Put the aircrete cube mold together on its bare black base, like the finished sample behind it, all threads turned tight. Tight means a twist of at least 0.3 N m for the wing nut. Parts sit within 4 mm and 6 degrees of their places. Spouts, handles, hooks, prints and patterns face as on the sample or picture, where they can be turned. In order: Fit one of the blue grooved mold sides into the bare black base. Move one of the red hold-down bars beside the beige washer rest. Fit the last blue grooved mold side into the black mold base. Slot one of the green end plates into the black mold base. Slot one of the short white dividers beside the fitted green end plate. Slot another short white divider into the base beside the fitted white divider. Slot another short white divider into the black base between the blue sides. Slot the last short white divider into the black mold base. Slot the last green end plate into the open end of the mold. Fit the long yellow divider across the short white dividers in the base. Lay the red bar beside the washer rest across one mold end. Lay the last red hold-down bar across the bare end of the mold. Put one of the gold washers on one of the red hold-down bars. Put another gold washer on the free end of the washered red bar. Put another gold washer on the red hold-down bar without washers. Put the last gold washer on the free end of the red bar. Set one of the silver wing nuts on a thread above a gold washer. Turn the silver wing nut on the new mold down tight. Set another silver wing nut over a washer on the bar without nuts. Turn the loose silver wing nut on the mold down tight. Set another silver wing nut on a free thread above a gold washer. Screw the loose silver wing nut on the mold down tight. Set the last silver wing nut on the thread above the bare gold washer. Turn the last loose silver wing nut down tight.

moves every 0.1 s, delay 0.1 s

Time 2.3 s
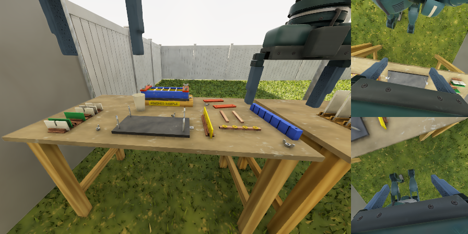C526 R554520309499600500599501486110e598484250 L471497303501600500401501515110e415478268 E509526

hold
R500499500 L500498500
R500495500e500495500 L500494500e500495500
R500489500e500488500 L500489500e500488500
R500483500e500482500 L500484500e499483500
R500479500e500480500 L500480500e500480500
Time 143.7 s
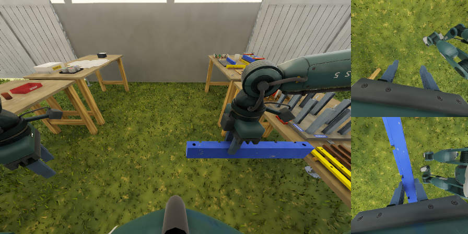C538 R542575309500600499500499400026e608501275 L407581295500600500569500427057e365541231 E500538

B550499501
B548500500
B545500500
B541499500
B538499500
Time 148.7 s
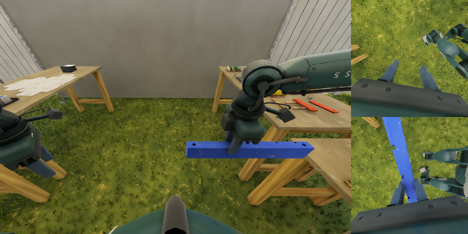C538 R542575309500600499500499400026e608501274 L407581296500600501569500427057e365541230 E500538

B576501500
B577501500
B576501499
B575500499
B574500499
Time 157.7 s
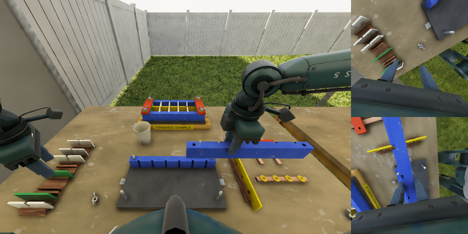C538 R542575309500600499500499400026e608501278 L407581296500600500569500427057e365541235 E500538

hold
hold
R495500498
R488502496
R478505492
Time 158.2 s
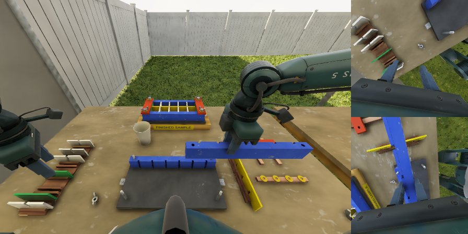C538 R540576309500600499500499400026e607501279 L407581296500600501569500427057e365541235 E500538

R469508489
R461511486
R456512485e457489523
R454512485501500499500e452490522
R454512485e450493520
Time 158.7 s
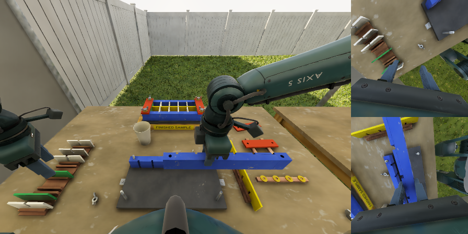C538 R521581302500600500500500400026e592497289 L407581295500600500569500427057e365541235 E500538

R455512485e448496517
R455513485500501499500e447498514
R454513485e447501511
R453512485e447504508
R453512485e448506505
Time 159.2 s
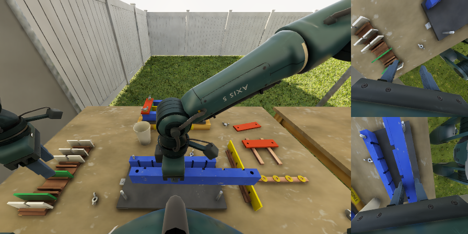C538 R496589293500600500499500400026e564496297 L407581295500600500569500427057e365541235 E500538

R455512485e450508502
R459511486e455509499
R465510489
R476509493
R488507496
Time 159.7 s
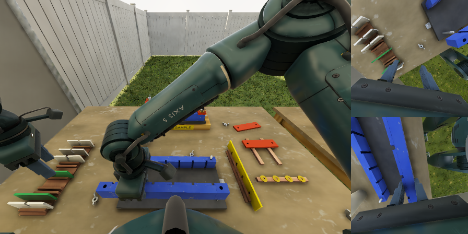C538 R474596286500600500499500400026e538501298 L407581296500600500569500427057e365541235 E500538

R496503499
hold
hold
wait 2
R505499502
R510500504
